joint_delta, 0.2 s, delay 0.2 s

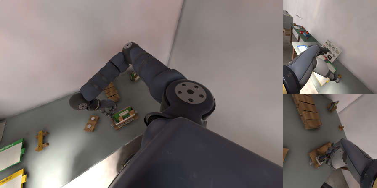R joints 87 34 -109 111 83 -104 162, 401 -190 955, -23 11 -97, 4 -99 -12, 17, tips 15 30 124, 24 62 126, 6 63 125, -10 42 56, -22 42 51. L joints 2 38 69 141 79 -92 66, 360 400 1288, 66 -62 -43, -73 -66 -17, 96, tips 15 12 123, 21 -106 124, 4 -106 125, -13 -107 122, -28 -104 102. Torso joints 785. Base. Head -57 52. Camera 91 -63 1490, 34 -52 -78, -84 -54 0

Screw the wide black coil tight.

R659382274402765654603485t501511497i498493498m500496499r500499500l500500500 L501500500496501500497500 B500500500 E501500
